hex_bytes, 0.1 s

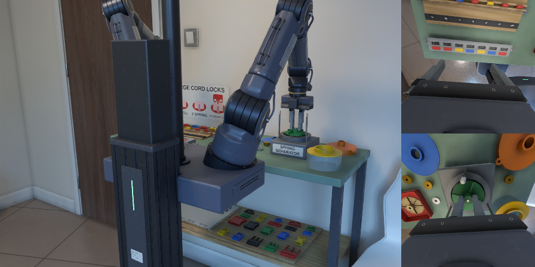R 359 340 1433, 0 100 0, 81 0 -58, 21. L -210 245 1687, 0 100 0, 81 0 -58, 110. Base. Camera 442, 0 24 97, 100 2 0

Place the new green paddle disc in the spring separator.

8037FD819800800800E48800800800800800800000800800800
